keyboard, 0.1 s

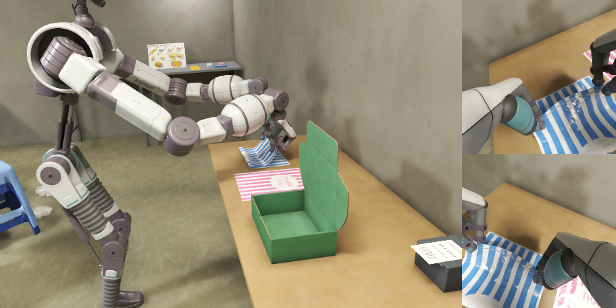R 167 598 1606, -45 88 14, 89 43 14, 0, tips 21 49 154, 25 66 155, 9 55 81. L 138 602 1787, -38 89 -26, -90 -42 -13, 0, tips 21 -48 154, 25 -66 155, 9 -55 81. Base. Camera 666, -2 36 93, 100 5 0

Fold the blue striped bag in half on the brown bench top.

R> d4 f5 w1 j1 L> d4 f5 w1 j1
